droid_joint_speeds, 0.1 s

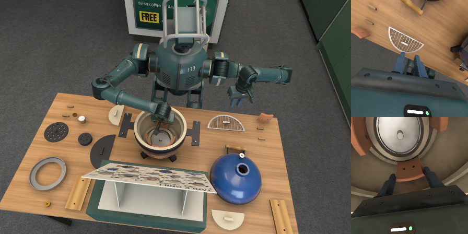R joints 104 24 -95 102 -58 95 -101, 344 -55 899, -34 -5 -94, -1 -100 5, 74. L joints 139 80 -99 133 -56 111 -106, 256 303 1001, 2 0 -100, 25 -97 0, 24. Torso joints 257. Base. Camera 963 19 1879, -56 -1 -83, -10 99 5

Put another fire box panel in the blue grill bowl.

[-0.03, -0.02, -0.02, -0.03, -0.03, -0.02, -0.02, 0.42, 0.00, 0.00, 0.00, 0.00, 0.00, 0.00, 0.00, 0.78, 0.000, 0.000, 0.000, 0.00]
